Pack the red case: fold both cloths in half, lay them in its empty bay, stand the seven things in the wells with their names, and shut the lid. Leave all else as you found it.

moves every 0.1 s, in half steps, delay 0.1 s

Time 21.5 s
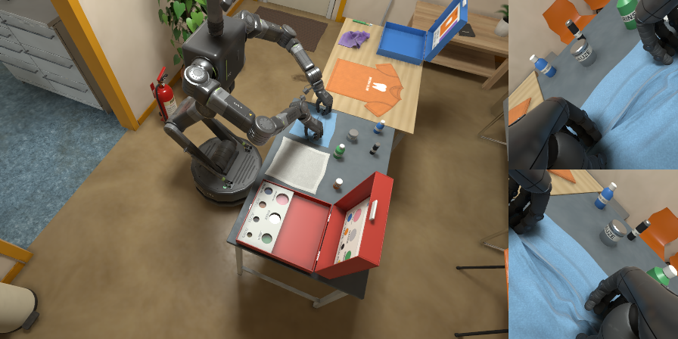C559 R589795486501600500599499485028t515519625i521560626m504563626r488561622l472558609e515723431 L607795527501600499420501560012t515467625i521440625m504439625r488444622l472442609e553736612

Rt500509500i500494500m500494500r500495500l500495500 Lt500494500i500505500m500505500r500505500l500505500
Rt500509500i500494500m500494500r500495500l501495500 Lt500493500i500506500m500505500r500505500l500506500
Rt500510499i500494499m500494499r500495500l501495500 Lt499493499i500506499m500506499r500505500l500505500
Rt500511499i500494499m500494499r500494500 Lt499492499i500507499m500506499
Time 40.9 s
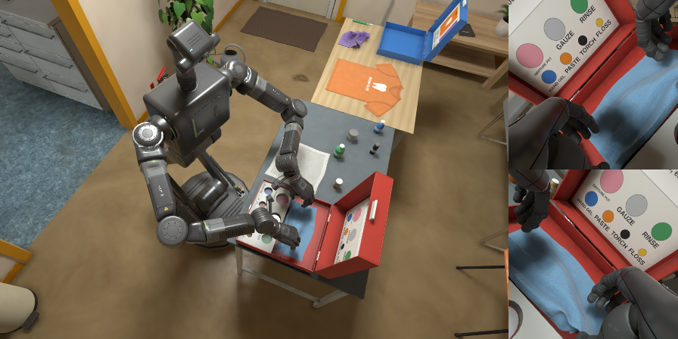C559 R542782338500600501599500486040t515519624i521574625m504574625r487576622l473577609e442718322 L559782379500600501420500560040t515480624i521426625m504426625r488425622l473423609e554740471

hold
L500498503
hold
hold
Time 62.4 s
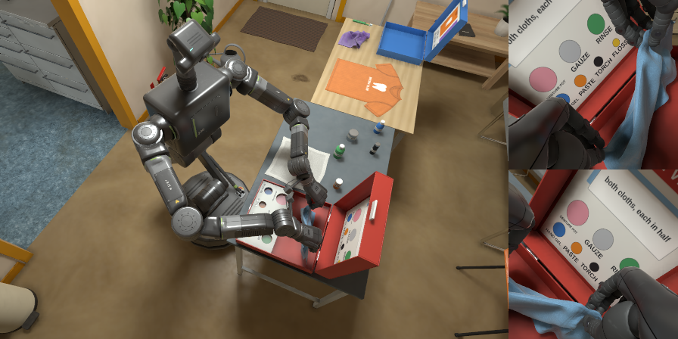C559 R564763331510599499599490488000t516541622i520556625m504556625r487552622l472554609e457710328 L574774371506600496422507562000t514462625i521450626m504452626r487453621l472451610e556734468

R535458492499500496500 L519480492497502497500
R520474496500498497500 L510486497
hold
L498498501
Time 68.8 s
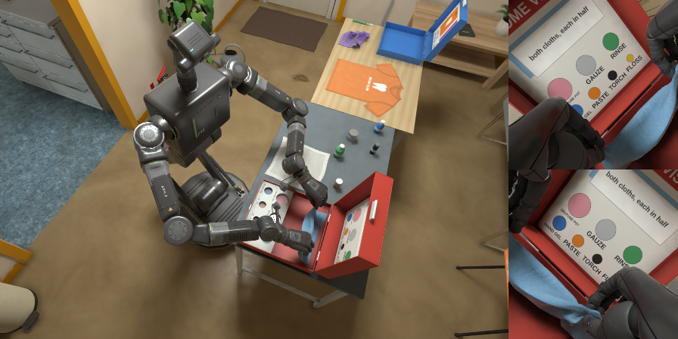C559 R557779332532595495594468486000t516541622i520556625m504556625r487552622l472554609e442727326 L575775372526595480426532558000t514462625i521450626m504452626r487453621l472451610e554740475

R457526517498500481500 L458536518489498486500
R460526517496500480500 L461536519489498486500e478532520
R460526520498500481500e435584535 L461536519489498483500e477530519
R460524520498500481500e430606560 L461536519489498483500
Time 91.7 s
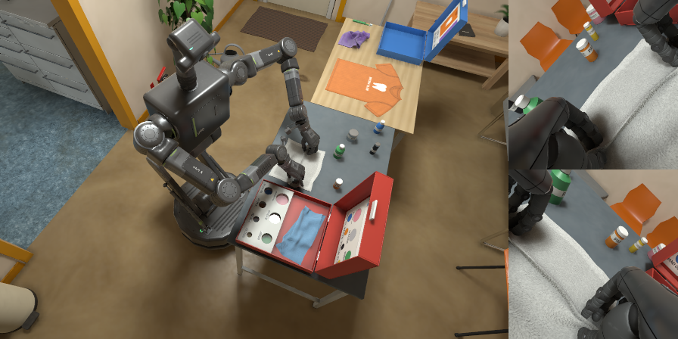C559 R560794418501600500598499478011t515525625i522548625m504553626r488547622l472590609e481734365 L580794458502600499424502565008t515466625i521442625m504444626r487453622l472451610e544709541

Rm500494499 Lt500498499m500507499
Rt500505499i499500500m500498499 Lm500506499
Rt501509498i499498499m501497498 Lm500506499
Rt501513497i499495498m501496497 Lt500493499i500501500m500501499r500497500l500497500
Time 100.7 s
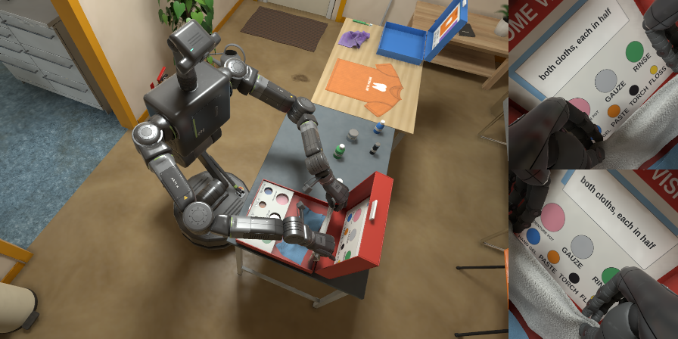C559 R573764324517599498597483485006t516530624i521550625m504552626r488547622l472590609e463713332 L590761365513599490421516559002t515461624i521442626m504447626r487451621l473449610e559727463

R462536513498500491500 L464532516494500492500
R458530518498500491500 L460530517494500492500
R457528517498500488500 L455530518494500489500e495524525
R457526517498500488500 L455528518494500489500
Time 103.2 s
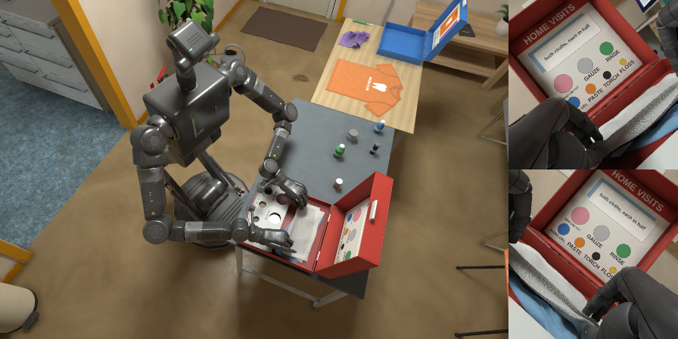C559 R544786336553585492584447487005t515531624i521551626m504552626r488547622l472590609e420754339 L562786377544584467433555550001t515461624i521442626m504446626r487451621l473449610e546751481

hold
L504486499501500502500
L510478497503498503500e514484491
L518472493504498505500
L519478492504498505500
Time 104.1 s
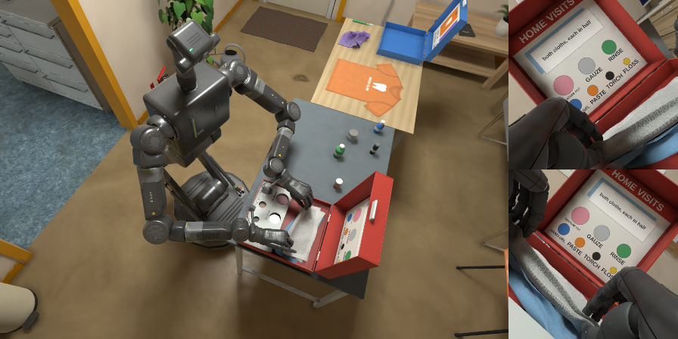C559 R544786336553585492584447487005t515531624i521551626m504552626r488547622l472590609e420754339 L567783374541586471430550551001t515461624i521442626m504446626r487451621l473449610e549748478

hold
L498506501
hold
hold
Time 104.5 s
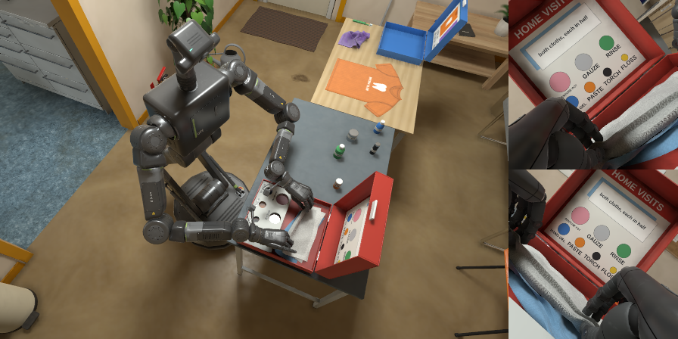C559 R544786336553585492584447487005t515531624i521551626m504552626r488547622l472590609e420754339 L567785374541586471430550551001t515461624i521442626m504446626r487451621l473449610e548749478

hold
hold
L489498509499500498500
L479500512497502497500
L473502514497502497500
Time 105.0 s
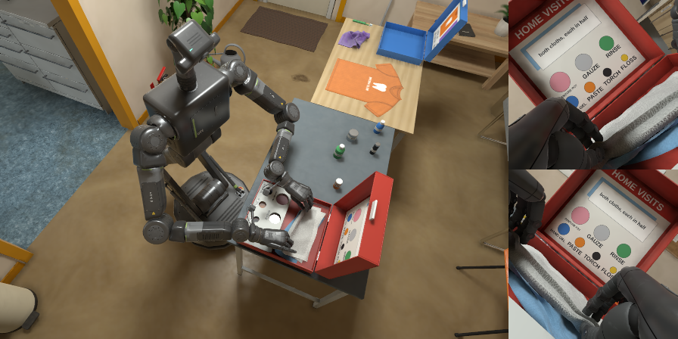C559 R544786336553585492584447487005t515531624i521551626m504552626r488547622l472590609e420754339 L565786375541586470431551551001t515461624i521442626m504446626r487451621l473449610e548750479

L477502513497502497500
L484500508
L493500503499500498500
L498498501
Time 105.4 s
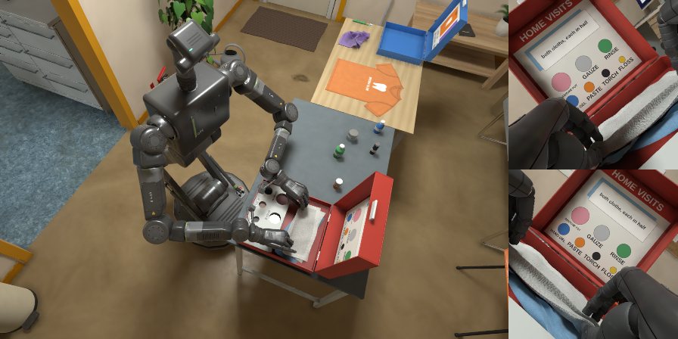C559 R544786336553585492584447487005t515531624i521551626m504552626r488547622l472590609e420754339 L562786376543585469432553551001t515461624i521442626m504446626r487451621l473449610e547751480

hold
hold
R497498503t500508498i500494498m500498499r499501500l500498501 L497498503t501493497i499503498m500503498r500497501l499498500
R495498504t500503500i500502500m500505500r499508500l499492502 L495498504t500505500i500494500m500492500r500487502l497488501
Rt500498500i500512500m500512499r498516500l500482501 Lt500519501i500484500m500480500r499476501l498480501
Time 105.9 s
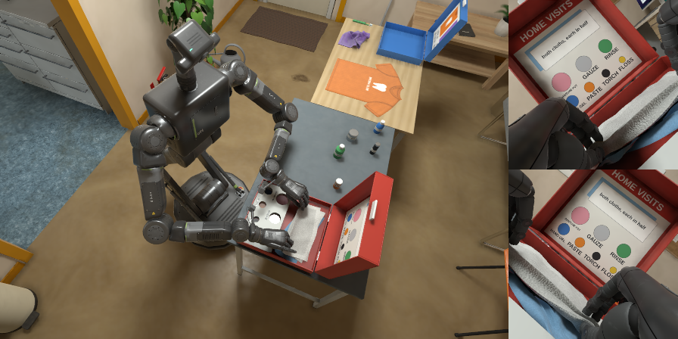C559 R544786336553585492584447487006t516531624i521551626m504552626r487548622l472589609e420754339 L562786376543585469432553551002t515461624i521441625m504446626r487449622l472448610e547751480

Rt500496500i499513499m500513499r500514500l501482500 Lt500524500i500481500m500477499r500475500l500478500
Ri500514499m500510500r500508500 Lm500485499r501485499l501485499
Ri500507500r500506500l500496499 Lm500493500r501492499l501490499
Ri500502500m500501500r501505500 Lt500503500m500498500l501494499
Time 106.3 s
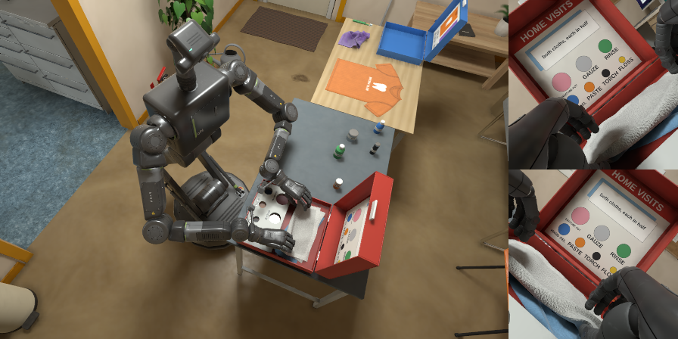C559 R544786336553585492584447487023t515528624i521566625m504566625r487563622l473570610e420754339 L562786376543585469432553551045t515483624i521423625m504423625r487424622l471424610e546751480

R498492501 L498494501
R498470501 L498472501e512486498
R498444501 L498448501
R495426497 L498430504
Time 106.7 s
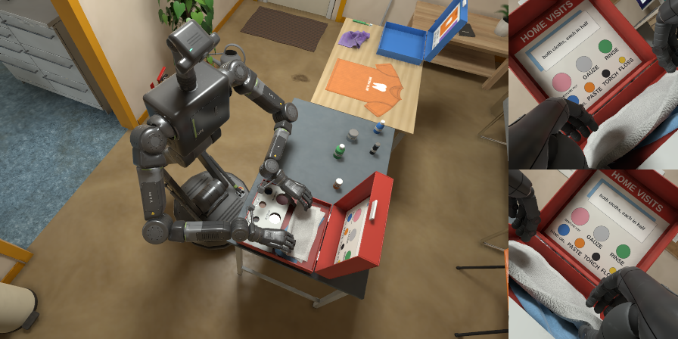C559 R544784336553585492584447487024t515527624i521567625m504566625r488567622l472569609e420752337 L562783376543585469432553550048t515485624i521422625m504422625r487421622l472419609e548749480

R484422490500498503500 L500428513503502503500
R461424475501498507500 L503426536509502511500e532460523
R440422458500498510500 L508430561515502521500
R424424448502502512500 L513440577521498529500
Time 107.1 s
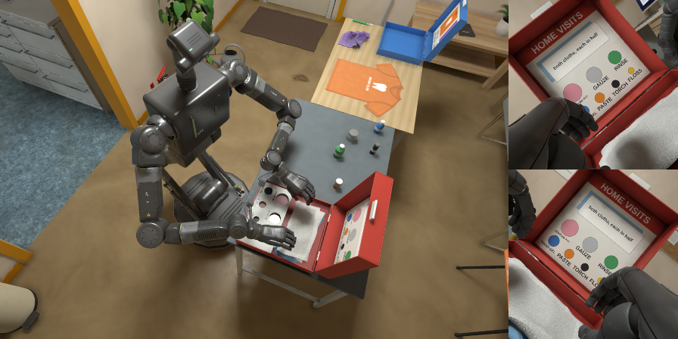C559 R539770332550586493585449488024t515527624i521567625m504566625r488567622l472569609e415741329 L562770380539588471430548553048t515485624i521422625m504422625r487421622l472419609e553743484

R418424443503506513500 L518452583524494532500
R415430440504512515500 L521462586524492532500
R415434440503516516500 L521468586524494532500e521448555
R411440441503522513500 L519474587522498531500e518446560
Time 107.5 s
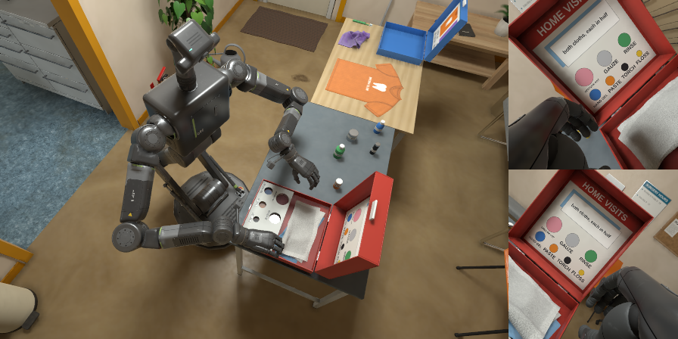C559 R523756321543590492588457482024t515527624i521567625m504566625r488567622l472569609e402726322 L565762396520597486421525556048t515485624i521422625m504422625r487421622l472419609e558733494

R408444441503528513500 L517474584520500528500
R404452442504534515500 L512478575516504523500
R405454443504538515500 L507478559512506518500
R405460443506540513500 L503486536
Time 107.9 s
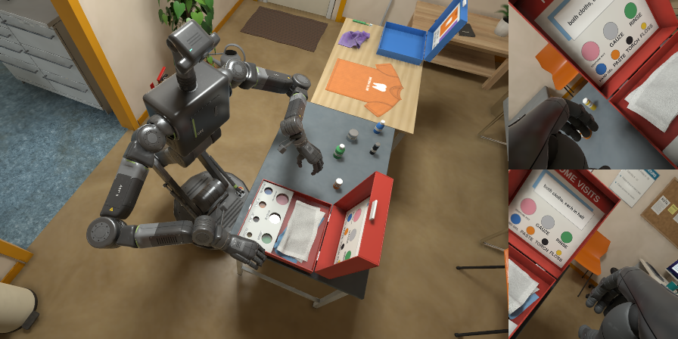C559 R505746310532594487587465464024t515527624i521567625m504566625r488567622l472569609e388715322 L568758412504600498419504558048t515485624i521422625m504422625r487421622l472419609e560725505

R405464446507540512500
R404468449507540512500
R403472450507540512500 L500500500
R398472451508540509500
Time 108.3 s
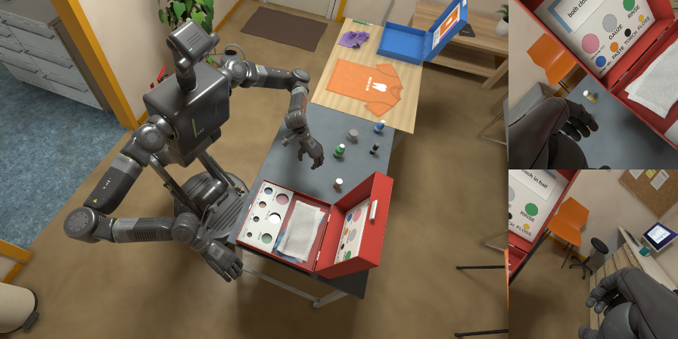C559 R486740300521597484576474441024t515527624i521567625m504566625r488567622l472569609e377705325 L568757415501600500419500559048t515485624i521422625m504422625r487421622l472419609e560724507

R394472452509540508500
R391474455509538508500
R388474457509536508500
R386476458509534508500
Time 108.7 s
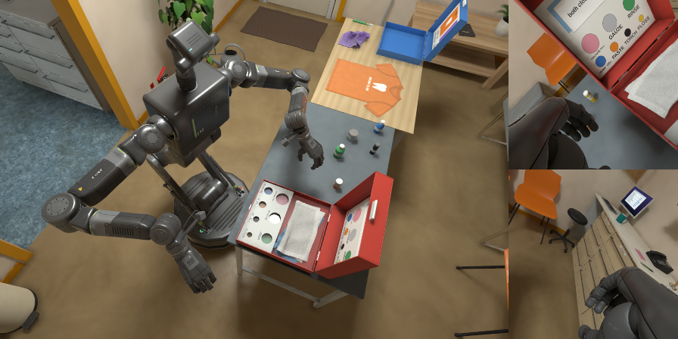C559 R465735290512598486560482422024t515527624i521567625m504566625r488567622l472569609e366692333 L568757415501600500419500559048t515485624i521422625m504422625r487421622l472419609e560724507

R386476461509532508500
R386478464508530506500
R384478468509528505500
R382478469508526504500e461448560
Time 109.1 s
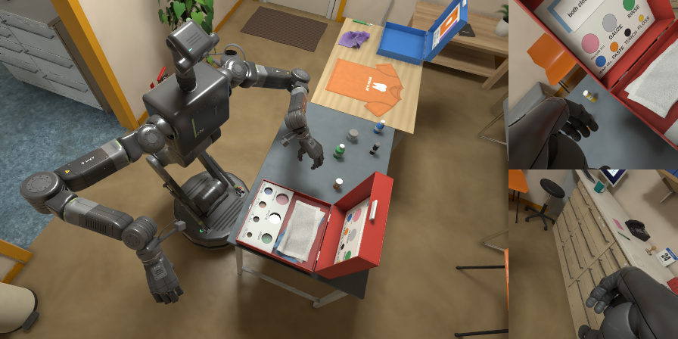C559 R443731283505599490543489410024t515527624i521567625m504566625r488567622l472569609e356679343 L568757415501600500419500559048t515485624i521422625m504422625r487421622l472419609e560724507

R384476471508524504500
R384476471508522504500
R383478474508520504500
R389478474507518502500
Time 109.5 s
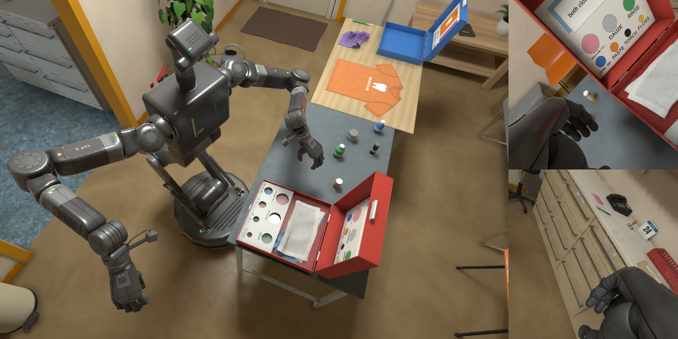C559 R420727278502600496528495404024t515527624i521567625m504566625r488567622l472569609e350671355 L568757415501600500419501559048t515485624i521422625m504422625r487421622l472419609e559724507

R397480478505518503500
R414484483505514503500
R430486487504510502500
R461490493
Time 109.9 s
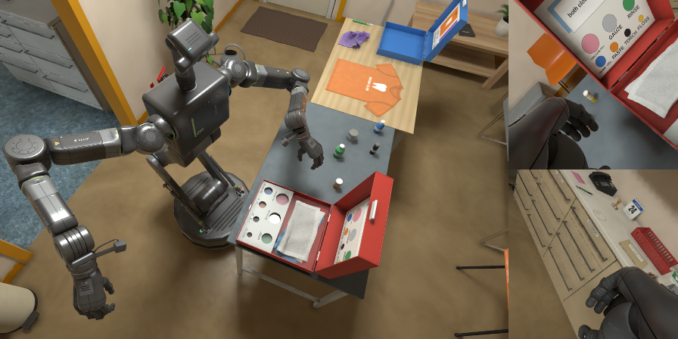C559 R401724274501600499518499402024t515527624i521567625m504566625r488567622l472569609e348668361 L568757415501600500419501559048t515485624i521422625m504422625r487421622l472419609e559724507

R485494497
hold
hold
hold
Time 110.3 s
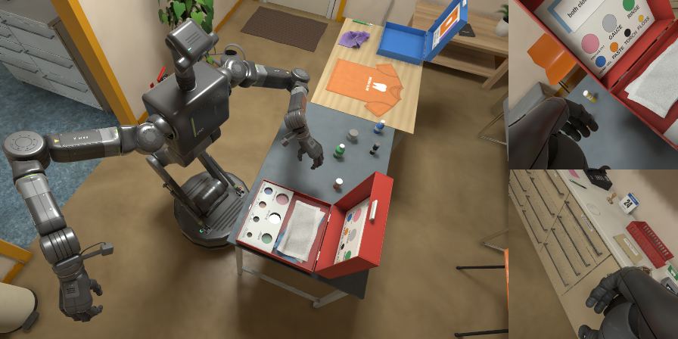C559 R397723274501600500517500401024t515527624i521567625m504566625r488567622l472569609e347668362 L568756415501600500419501559048t515485624i521422625m504422625r487421622l472419609e559724507

hold
hold
R507498502 L506502501
hold
hold
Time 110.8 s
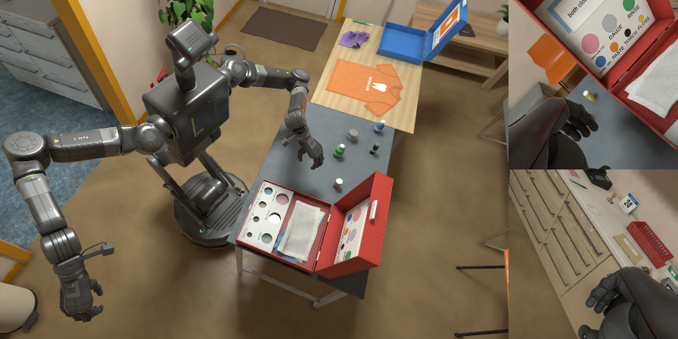C559 R397723274501600500517500401024t515527624i521567625m504566625r488567622l472569609e348668362 L568757415501600500419501559048t515485624i521422625m504422625r487421622l472419609e559724507

hold
hold
B503507498
R503498500 B509521496
B515536493
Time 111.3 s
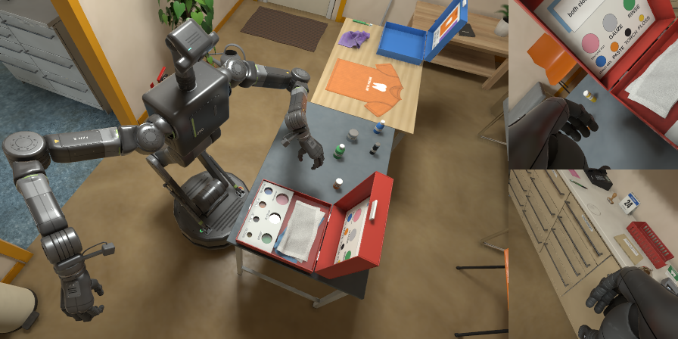C559 R397724274501600500516500401024t515527624i521567625m504566625r488567622l472569609e350668364 L569756415501600500420501559048t515485624i521422625m504422625r487421622l472419609e563724508

B519547491
B521551489
B520548490
B516539492
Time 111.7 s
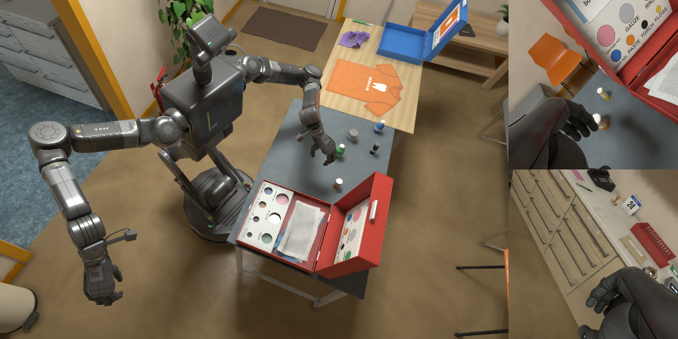C559 R414723287500600499514499401024t515527624i521567625m504566625r488567622l472569609e367668377 L588757423500600500421500561048t515485624i521422625m504422625r487421622l472419609e583724516

R490508490502502499500 B510525495
R489506493
hold
hold
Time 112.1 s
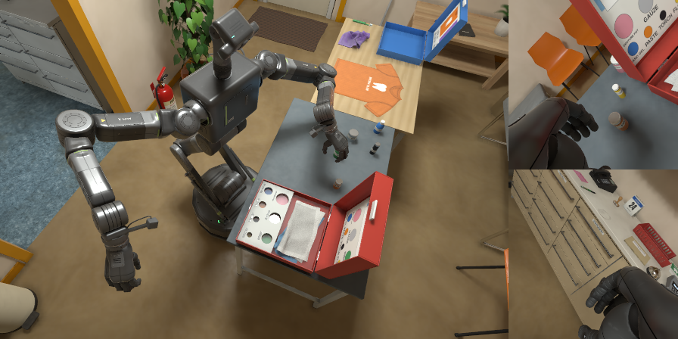C559 R420723291500600500512500401024t515527624i521567625m504566625r488567622l472569609e373668381 L596757425500600500422500563048t515485624i521422625m504422625r487421622l472419609e590724517

hold
hold
hold
hold
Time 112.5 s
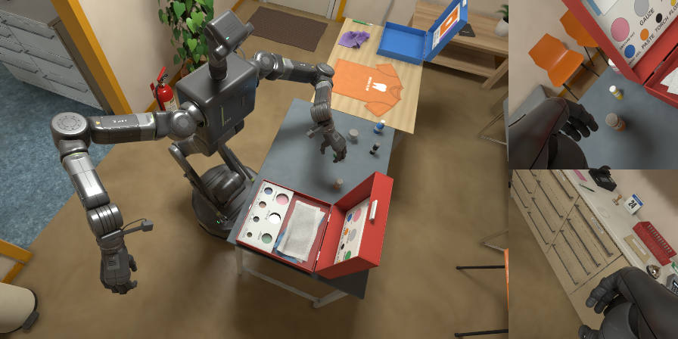C559 R418723291501600500512500401024t515527624i521567625m504566625r488567622l472569609e372668381 L595757425501600500422501562048t515485624i521422625m504422625r487421622l472419609e590724517

hold
hold
hold
hold
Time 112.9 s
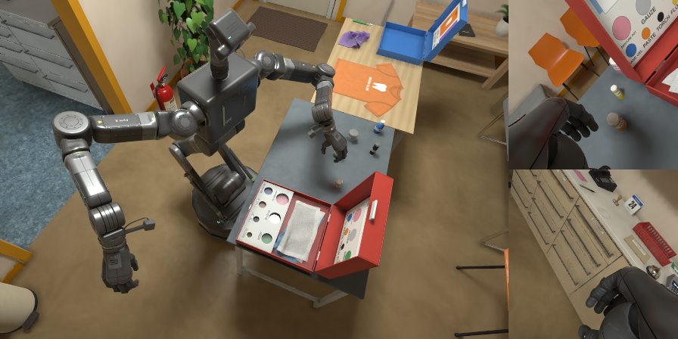C559 R418724291501600500512500401024t515527624i521567625m504566625r488567622l472569609e372668381 L595757425501600500422501562048t515485624i521422625m504422625r487421622l472419609e590724517

hold
Lt500504501i501494501m501497500r500502499
Lt500513501i501485501m501489501r501518492l502510499
Lt500521500i502481501m502480501r502534474l504528490
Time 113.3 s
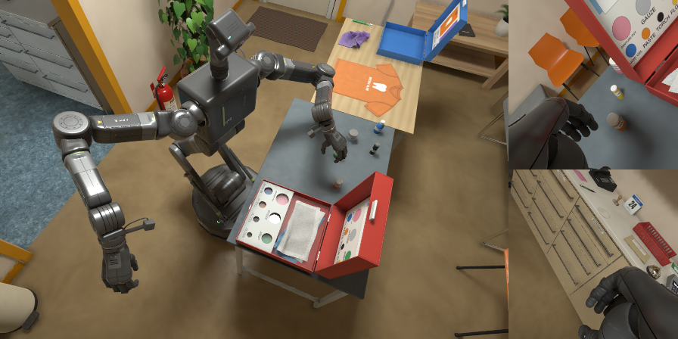C559 R418723291501600500512500401024t515527624i521567625m504566625r488567622l472569609e372668381 L595757425501600500422501562059t515490625i522415626m504418626r488427620l473422609e590724517

Lt500522498i502482499m502477500r502533456l507541466
Li502487498m502483499r503518457l505529455
Lm501491499r501505473l503511466
Ll500500484
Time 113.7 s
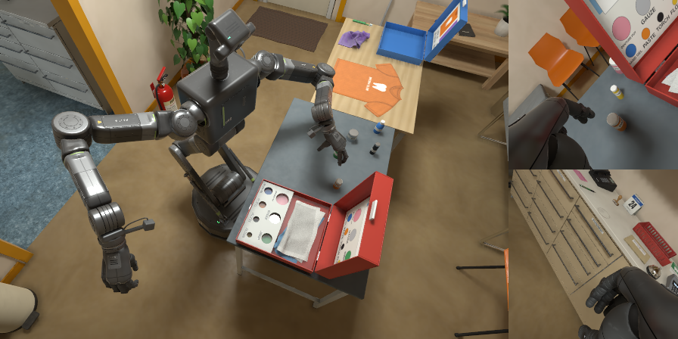C559 R418723291501600500512500401024t515527624i521567625m504566625r488567622l472569609e372668381 L595757425501600500422501562096t515511623i524395625m506395626r490460570l479462565e590724517

Lr500500496
L506504495500502500500t500497501i500508501m500504500l500499497
L519520479500508500500t500491501i500514501m500509499
L535538464500512500500t500489501i500515501m500511500
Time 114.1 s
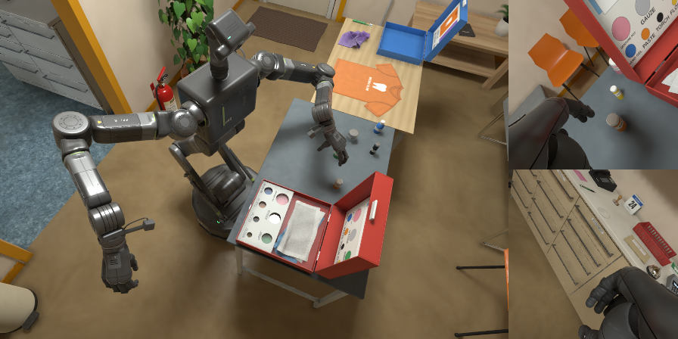C559 R418723291501600500512500401024t515527624i521567625m504566625r488567622l472569609e372668381 L596758423501600500423501564092t515508624i524403625m506398625r490460566l479461560e590724516

L548556451500512500500t500488500i500513500m500512500
L555564447498508501500t500489500i500513500m500513500
L553568451498500501500t500488500i500506500m500512500
L549564462498492501500t500488500i500505500m500512500
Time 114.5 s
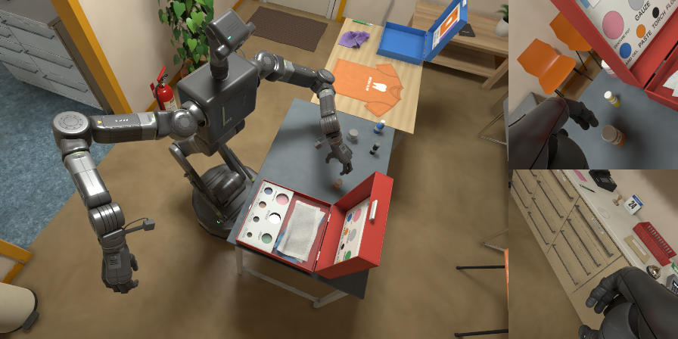C559 R418723291501600500512500401024t515527624i521567625m504566625r488567622l472569609e372668381 L605769414500600500427500568062t515493625i524418625m506414625r490460566l479461560e589729510

L538556471500490500500t500497500m500501500r500500499
L528542480i500501500m500501500
L514524489t500497500i500502500m500502500
L507508497t500495500i500503500m500504500
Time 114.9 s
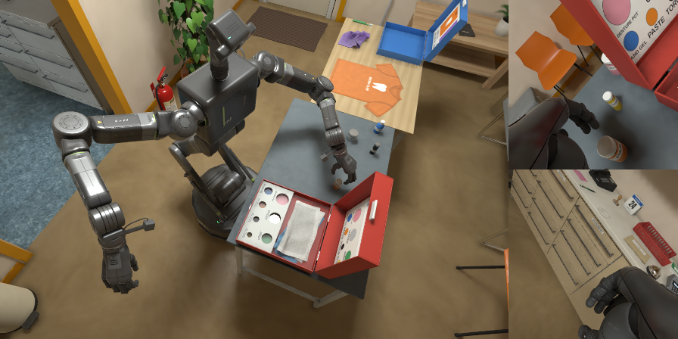C559 R418724291501600500512500401024t515527624i521567625m504566625r488567622l472569609e372668381 L610778409500600500424500565054t515488625i524420625m506419625r490460566l479461560e588733504

Lt500500499i500501500m500501500
Lt500499500i500501500m500501500
Li500499500
hold
L500504500t500497500i500504500m500504500
L503516497t500495500i500505500m500505500
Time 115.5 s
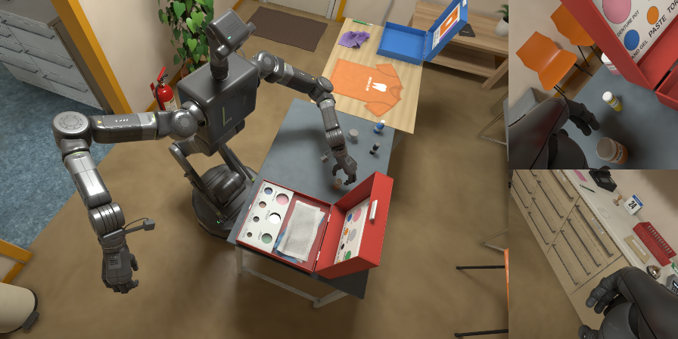C559 R418723291501600500512500401024t515527624i521567625m504566625r488567622l472569609e372668381 L611778409500600500424500565048t515485624i524422625m506421625r490460566l479461560e588733504

L503528495t500495500i500505500m500505500
L505536496t500495500i500505500m500505500
L502538499t500496500i500505500m500505500e496508498
L501534502t500496500i500505500m500505500
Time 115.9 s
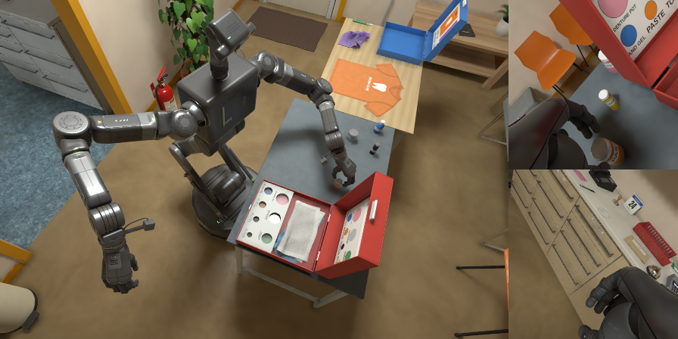C559 R418723291501600500512500401024t515527624i521567625m504566625r488567622l472569609e372668381 L611784408500600500424500565036t515479624i524429625m506428625r490460566l479461560e587735504

L501524502t500496500i500505500m500505500
L501514502t500495500i500505500m500505500
Lt500495500i500505500m500505500
Lt500498500i500501500m500501500
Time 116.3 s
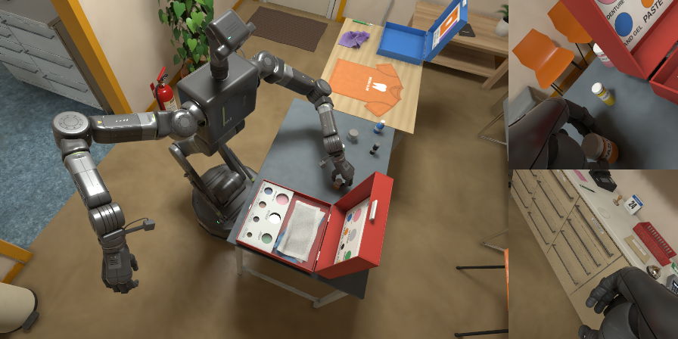C559 R418723291501600500512500401024t515527624i521567625m504566625r488567622l472569609e372668381 L611788408500600500424500565027t515476625i524434626m506434626r490460566l479461560e587736503

Lt500492498i499503499m500503498r500500499l500500499
Lt501485496i499506498m500506497r500500497l500500497
Lt502482495i499508498m500508497l501500497
Lr500500497
Lt502483495i498510497m499509497r500500497l501499498
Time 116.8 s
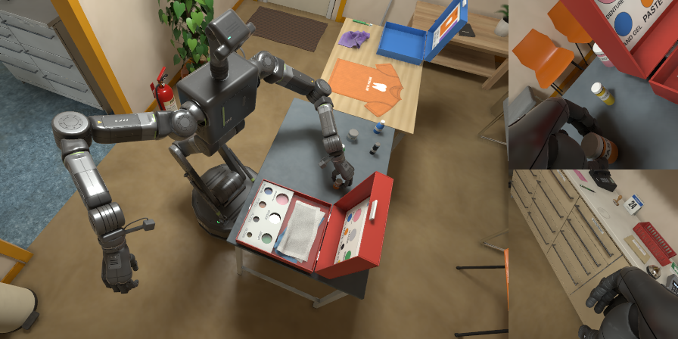C559 R418723291501600500512500401024t515527624i521567625m504566625r488567622l472569609e372668381 L611788408500600500424500565025t515474624i524434625m507434625r490460563l479461557e587736504

Ll500500498
L503492500r500500497l500500498
L500466500l500500498
L493434495r500499497l500499498
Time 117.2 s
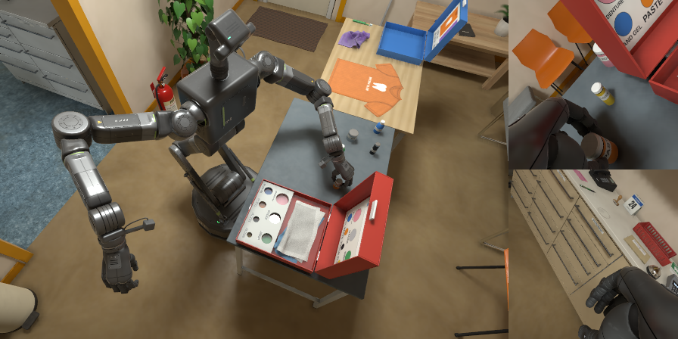C559 R418723291501600500512500401024t515527624i521567625m504566625r488567622l472569609e372668381 L611787408500600500424500565025t515474624i523434625m506435625r490460560l479460554e587736504

L473410486500504500500
L448408478500510500500t501482495l500499498
L425418468500514500500r499499499
L410432462500516500500e507486458
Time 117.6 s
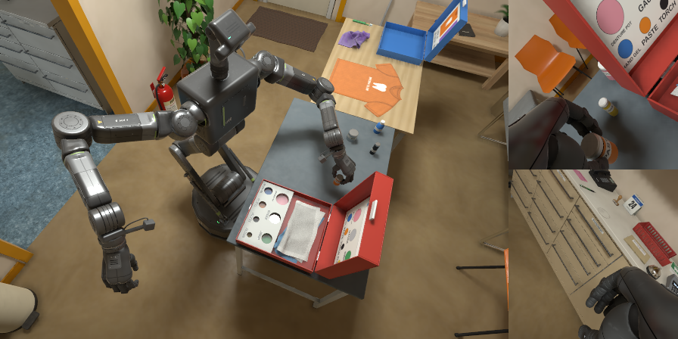C559 R418723291501600500512500401024t515527624i521567625m504566625r488567622l472569609e372668381 L604771405500600500426500568024t515474624i523434625m506435625r490459557l478459552e589732500

L400446460501516502500e504490448
L396452461501518502500r500499499l500499499e501494445
L393458466500518503500e496500441
L389462472498518501500e494502438
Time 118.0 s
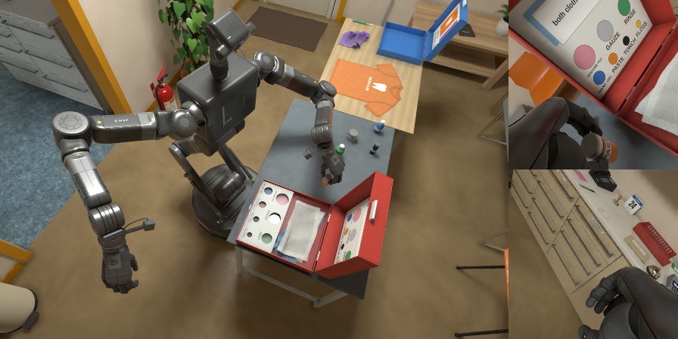C559 R418724291501600500512500401024t515527624i521567625m504566625r488567622l472569609e372668381 L585761398500600500434500575024t515474624i523434625m506435625r490458556l478458551e589730490

L389466477500516500500e489502436
L387474481500518500500e485504435
L385490483500520500500e479510437
L384512484501522502500e474520439
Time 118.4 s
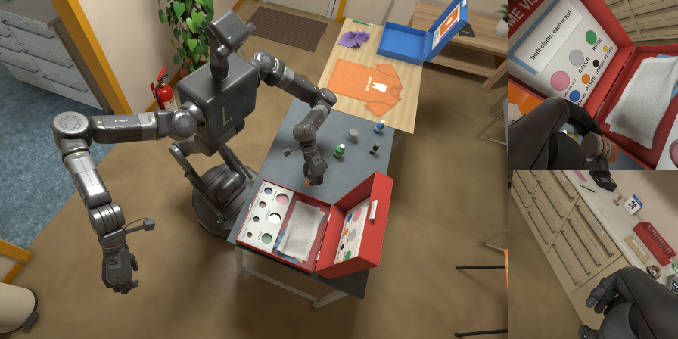C559 R418723291501600500512500401024t515527624i521567625m504566625r488567622l472569609e372668381 L563755393500600500443500582024t515474624i523434625m506435625r490458556l478458551e587731478

L389530477501524502500e466526442
L395544472500524503500e461530446
L398552467498526501500
L404558467498526501500
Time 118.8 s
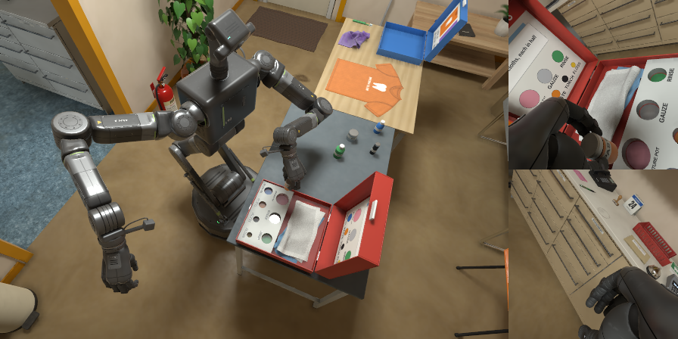C559 R418723291501600500512500401024t515527624i521567625m504566625r488567622l472569609e372667381 L541762389500600500457500590024t515474624i523434625m506435625r490458556l478458551e580737468

L410556465500526500500
L419554468500522500500
L436544472498518501500
L454534481498514501500
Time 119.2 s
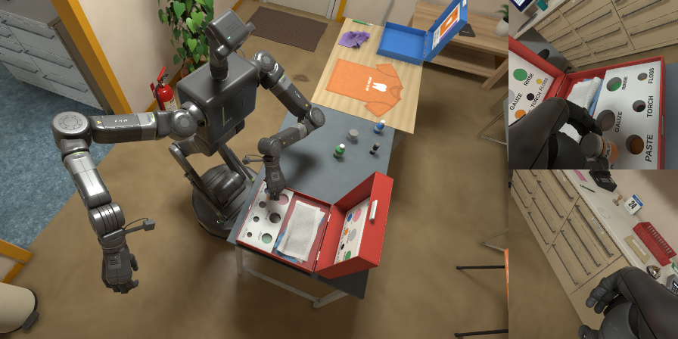C559 R418723291501600500512500401024t515527624i521567625m504566625r488567622l472569609e372667381 L524772382500600500472500596024t515474624i523434625m506435625r490458556l478458551e572743460

L477518491
hold
Lt500483495r500499500
hold
